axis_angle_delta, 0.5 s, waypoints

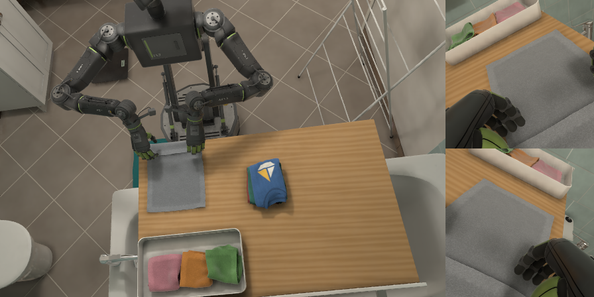R 484 -97 912, -9 23 -97, 100 -2 -9, 46, tips 15 16 124, 21 77 125, 4 78 125, -13 78 122, -28 80 109. L 483 58 914, -10 -23 -97, -99 2 10, 46, tips 15 -16 124, 21 -77 125, 4 -77 125, -12 -78 122, -28 -80 109. Base. Camera 1077 297 2248, -38 -7 -92, 8 99 -11

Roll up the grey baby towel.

right position: -2.1 0.0 -1.4; rotation: -0.01 -1.00 0.00 17.7; gripper: 4.6; thumb: 0.0 0.0 0.0; index: 0.0 0.1 0.0; middle: 0.0 0.0 0.0; ring: 0.0 0.0 0.0; little: 0.0 0.0 0.0
left position: -2.1 0.0 -1.6; rotation: -0.02 -1.00 0.00 17.9; thumb: 0.0 0.0 0.0; index: 0.0 0.0 0.0; middle: 0.0 0.0 0.0; ring: 0.0 0.0 0.0; little: 0.0 0.0 0.0
base: 0.0 0.0 0.0
